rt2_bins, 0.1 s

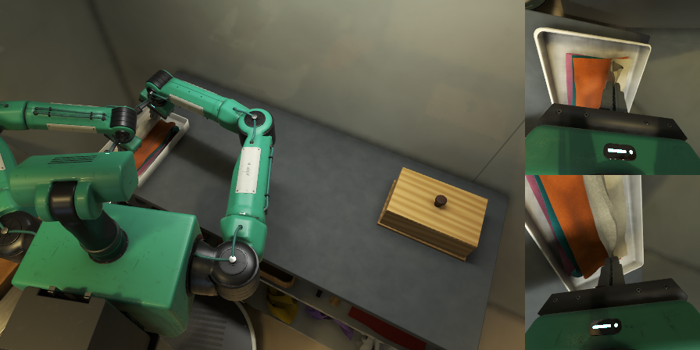R 667 180 81, 15 38 -92, 32 86 40, 2. L 505 240 78, 14 37 -92, 32 86 40, 2. Base. Camera -203 -361 1132, 54 9 -84, 16 -99 -1

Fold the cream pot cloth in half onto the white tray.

0 126 124 125 127 128 128 250 127 123 124 128 128 128 245 128 128 128
